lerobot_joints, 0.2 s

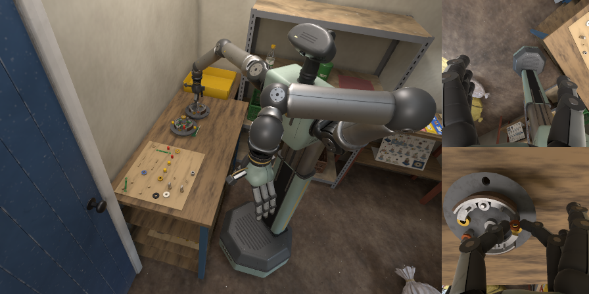R joints 45 95 -116 56 -24 35 -157, 102 -832 79, -1 -1 -100, -64 -77 2, 12, tips 0 -16 144, 23 81 144, 0 14 146, -23 78 145. L joints 155 32 -138 101 -78 49 -129, 493 265 546, 0 0 -100, 0 -100 0, 126, tips 0 76 145, 23 -74 147, 0 -74 147, -23 -74 147. Torso joints 883. Base. Camera 821 558 1135, -41 -59 -70, -86 51 8
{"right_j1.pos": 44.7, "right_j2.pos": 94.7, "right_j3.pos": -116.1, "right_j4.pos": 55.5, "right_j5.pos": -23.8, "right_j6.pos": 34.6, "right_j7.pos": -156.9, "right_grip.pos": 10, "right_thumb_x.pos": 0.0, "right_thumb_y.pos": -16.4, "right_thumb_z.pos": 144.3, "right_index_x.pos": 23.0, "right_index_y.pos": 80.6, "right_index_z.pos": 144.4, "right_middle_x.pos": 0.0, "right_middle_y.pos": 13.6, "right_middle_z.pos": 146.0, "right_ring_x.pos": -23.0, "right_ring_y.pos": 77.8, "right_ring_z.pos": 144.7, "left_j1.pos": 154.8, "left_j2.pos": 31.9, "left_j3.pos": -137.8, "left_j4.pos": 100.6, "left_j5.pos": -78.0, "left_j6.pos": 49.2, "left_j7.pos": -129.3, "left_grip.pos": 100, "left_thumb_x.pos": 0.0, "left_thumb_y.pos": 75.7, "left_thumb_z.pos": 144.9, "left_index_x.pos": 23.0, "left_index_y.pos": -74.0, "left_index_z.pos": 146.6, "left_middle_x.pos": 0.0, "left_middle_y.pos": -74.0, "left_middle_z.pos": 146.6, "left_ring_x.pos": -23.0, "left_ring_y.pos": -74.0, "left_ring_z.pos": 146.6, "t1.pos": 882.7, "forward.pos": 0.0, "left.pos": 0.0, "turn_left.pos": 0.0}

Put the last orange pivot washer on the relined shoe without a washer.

{"right_j1.pos": 44.5, "right_j2.pos": 94.3, "right_j3.pos": -116.6, "right_j4.pos": 55.2, "right_j5.pos": -23.0, "right_j6.pos": 34.7, "right_j7.pos": -156.2, "right_grip.pos": 0, "right_thumb_x.pos": 0.0, "right_thumb_y.pos": -11.6, "right_thumb_z.pos": 142.8, "right_index_x.pos": 23.0, "right_index_y.pos": 80.2, "right_index_z.pos": 144.5, "right_middle_x.pos": 0.0, "right_middle_y.pos": 6.3, "right_middle_z.pos": 143.5, "right_ring_x.pos": -23.0, "right_ring_y.pos": 77.9, "right_ring_z.pos": 144.7, "left_j1.pos": 154.8, "left_j2.pos": 31.9, "left_j3.pos": -137.8, "left_j4.pos": 100.6, "left_j5.pos": -78.0, "left_j6.pos": 49.2, "left_j7.pos": -129.3, "left_grip.pos": 100, "left_thumb_x.pos": 0.0, "left_thumb_y.pos": 75.7, "left_thumb_z.pos": 144.9, "left_index_x.pos": 23.0, "left_index_y.pos": -74.0, "left_index_z.pos": 146.6, "left_middle_x.pos": 0.0, "left_middle_y.pos": -74.0, "left_middle_z.pos": 146.6, "left_ring_x.pos": -23.0, "left_ring_y.pos": -74.0, "left_ring_z.pos": 146.6, "t1.pos": 882.8, "forward.pos": 0.0, "left.pos": 0.0, "turn_left.pos": 0.0}
